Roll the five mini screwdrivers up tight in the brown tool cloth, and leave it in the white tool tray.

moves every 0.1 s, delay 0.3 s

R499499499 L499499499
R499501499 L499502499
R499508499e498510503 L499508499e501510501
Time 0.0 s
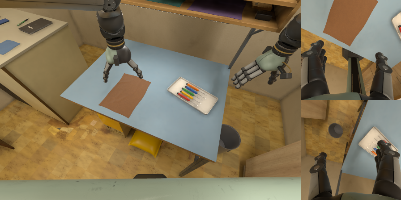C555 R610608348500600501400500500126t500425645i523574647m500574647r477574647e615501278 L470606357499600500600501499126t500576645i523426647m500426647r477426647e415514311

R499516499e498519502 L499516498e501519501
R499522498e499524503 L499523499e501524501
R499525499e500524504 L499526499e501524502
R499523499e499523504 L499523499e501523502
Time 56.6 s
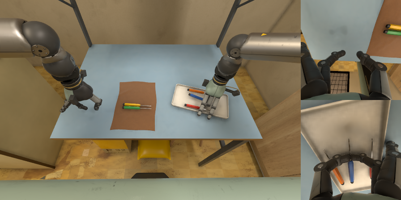C555 R572643346497600494460494409000t500490628i523589639m500505630r477591638e616537300 L436622326500600500600500497028t500524645i523397629m500478647r477397629e378524291

R500498499i500496502
R500495500
R499491500
R497488499
R493485498
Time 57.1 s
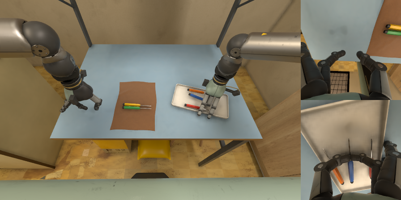C555 R572643346497600494460494409000t500490628i523584642m500505630r477589640e616537299 L436622326500600500600500497028t500524645i523397629m500478647r477397629e378524291

R488482498
R479481499
R469484499
R459489498500498499500
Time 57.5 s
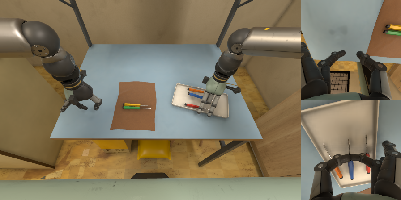C555 R569638346497600495460494409000t500491628i523583643m500505630r477587641e616535299 L436622326500600500600500497028t500524645i523397629m500478647r477397629e378523291

R453495497499494499500e468494522
R448498497499491500500e462496524
R447500498499491500500e459499523
R447501497499490501500e458501521
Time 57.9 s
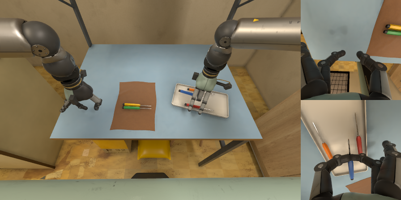C555 R555632346498600495462494408000t500491628i523583643m500505630r477587641e610532303 L436622326500600500600500497028t500524645i523397629m500478647r477397629e378523291

R447501497499490501500
R448501498499490500500
R448502497499490500500
R449502497499491501500
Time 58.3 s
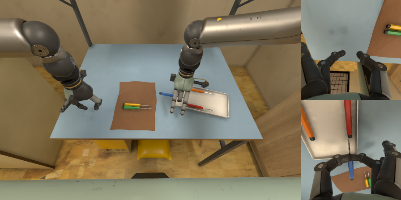C555 R532632345499600493476492403000t500491628i523583643m500505630r477587641e593531313 L436622326500600500600500497028t500524645i523397629m500478647r477397629e378523291

R450503497499492501500
R456506498499494500500
R465511498500497500500e462507503
R474515498
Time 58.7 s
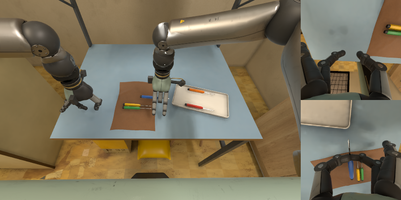C555 R509634345500600490490490401000t500491628i523583643m500505630r477587641e573532320 L436622326500600500600500497028t500524645i523397629m500478647r477397629e378523291

R483515499
R489513499
R495511499
R498508498
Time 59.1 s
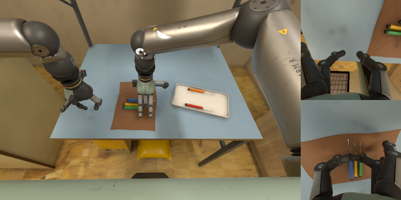C555 R494639344501599490494490401000t500491628i523583643m500505630r477587641e557536322 L437622326500600500600500497028t500524645i523397629m500478647r477397629e378523291

R500503499
Rt500502499m500497499
hold
Rm500496498
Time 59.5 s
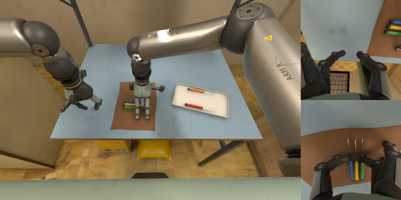C555 R492643344500599490494490401000t500491628i523583643m500505630r477587641e552539322 L437622326500600500600500497028t500524645i523397629m500478647r477397629e378523291

hold
hold
R502500499
hold
hold
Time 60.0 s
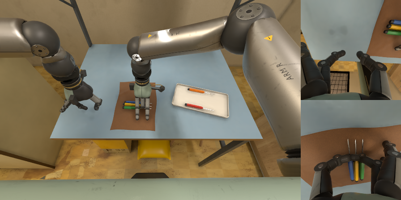C555 R492643344500599490494490401000t500491628i523583643m500504630r477587641e552540322 L437622326500600500600500497028t500524645i523397629m500478647r477397629e378523291

hold
Ri500501500m500497498r500506496
Rt500498500i500509495m500503500r500507495
Rt500494501i500516490m500509501r500513490
Rt500493501i500518487m500510501r500510492
Rt500494501i500512491m500510501r500509493
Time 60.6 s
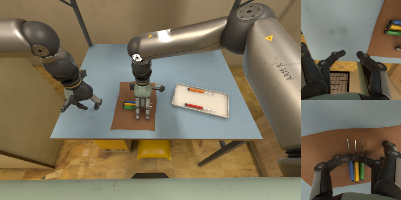C555 R492643344500599490494490401000t500491628i523583642m500504630r477587641e553540322 L437622326500600500600500497028t500524645i523397629m500478647r477397629e378523291

Ri500506495m500505500
Rm500502500
hold
Rr500504497
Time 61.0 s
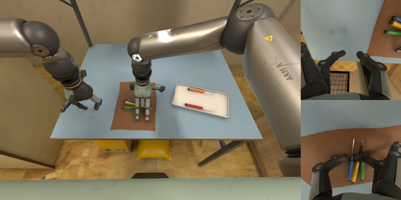C555 R492643344500599490494490401010t500485629i523600632m500513630r477594636e553540322 L437622326500600500600500497028t500524645i523397629m500478647r477397629e378523291

hold
R501498500r500504496
R501496501r500504497
R501493501
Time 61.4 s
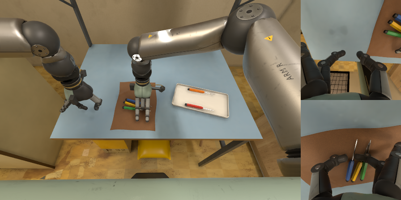C555 R492644344500599490494490401014t500484629i523602629m500515630r477598634e553540322 L437622326500600500600500497028t500524645i523397629m500478647r477397629e378523291

R502488500
R505483500501500500500
R510480501502501500500
R518478502502502500500
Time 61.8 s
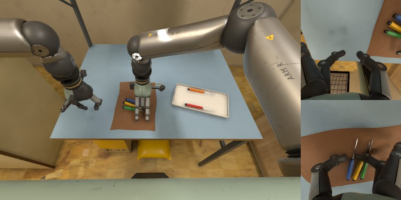C555 R492642345500599490494490401014t500483629i523603629m500515630r477602630e553539322 L437622326500600500600500497028t500524645i523397629m500478647r477397629e378523291

R526476505503503500500
R535479507504504499500
R543487509505505499500
R548494510506505499500
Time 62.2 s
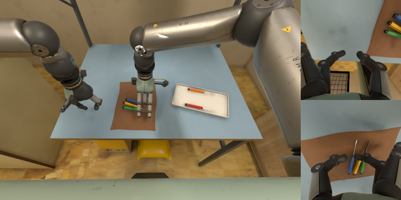C555 R496634346500600492492492401014t500483629i523603629m500515630r477602629e558534321 L437622326500600500600500497028t500524645i523397629m500478647r477397629e378523291

R550498510506505499500e539493491
R551500511506505499500
R551499511506505499500
R551499510505505499500
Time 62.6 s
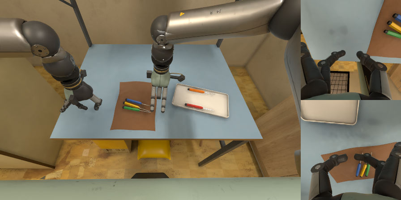C555 R513628350501600500485500401014t500483629i523603629m500515630r477602629e574529319 L437622326500600500600500497028t500524645i523397629m500478647r477397629e378523291

R551499511506505499500
R548502510506505499500
R541506509505504499500e524503488
R535510507503503499500
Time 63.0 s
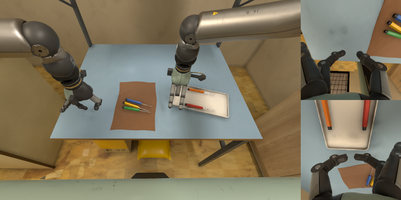C555 R535628355503600508478509403014t500483629i523603629m500515630r477602629e591527313 L436622326500600500600500497028t500524645i523397629m500478647r477397629e378524291

R528512506503502499500
R520511504
R510505501501501500500
hold
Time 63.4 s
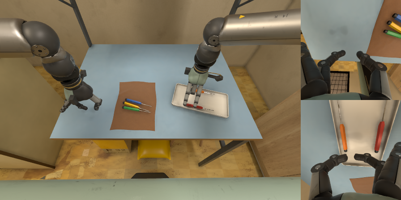C555 R554631360505599515472516405014t500483629i523603629m500515630r477602629e603529307 L436622326500600500600500497028t500524645i523397629m500478647r477397629e378523291

R499499499
hold
hold
R500499499
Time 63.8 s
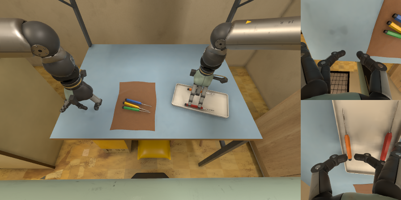C555 R559634361505598517471517406014t500483629i523603629m500515630r477602629e606531305 L436622326500600500600500497028t500524645i523397629m500478647r477397629e378523291

R499499499
hold
hold
hold
R501500499
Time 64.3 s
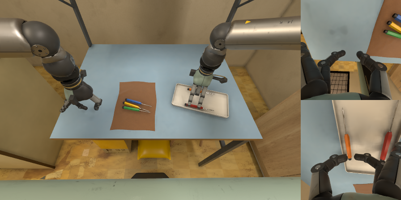C555 R559634361505598517471517406014t500483629i523603629m500515630r477602629e606531306 L436622326500600500600500497028t500524645i523397629m500478647r477397629e378523291

R501502499
R501503498
R501504498
R501504498
R501504498
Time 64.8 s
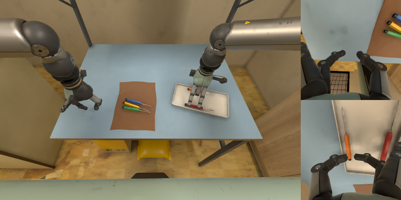C555 R559634361505598517471517406014t500483629i523603629m500515630r477602629e606531306 L436622326500600500600500497028t500524645i523397629m500478647r477397629e378523291

R501503498
R501504499
R501503499i500499501
R500499499i500499501
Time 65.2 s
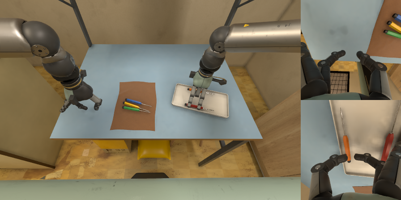C555 R559636360505598517471517406014t500483629i523603629m500515630r477602629e606532306 L436622326500600500600500497028t500524645i523397629m500478647r477397629e378523291

hold
hold
Ri500501499
hold
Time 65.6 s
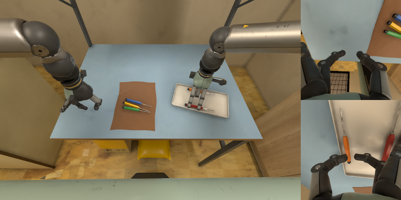C555 R559637360505599516471517406014t500483629i523603629m500515630r477603629e606533306 L436622326500600500600500497028t500524645i523397629m500478647r477397629e378523291

hold
R503499505
R505499511
R505499513i500501499
R505499513
R504499511
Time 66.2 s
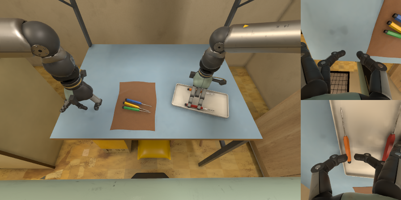C555 R560637361505598517471517406014t500483629i523602630m500515630r477603629e606533306 L436622326500600500600500497028t500524645i523397629m500478647r477397629e378523291

R503498508
R501493502
R500488495500500500500
R505492480496500501500
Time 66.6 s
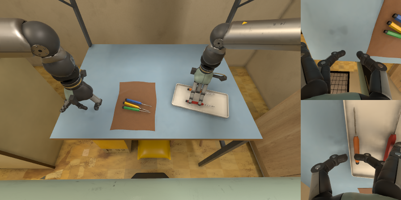C555 R562637367505599516471517406014t500483629i523602630m500515630r477603629e605533307 L436622326500600500600500497028t500524645i523397629m500478647r477397629e378523291

R511499466492500502500
R513505461490499503500
R513507461490499503500e515502489
R511509463490498503500
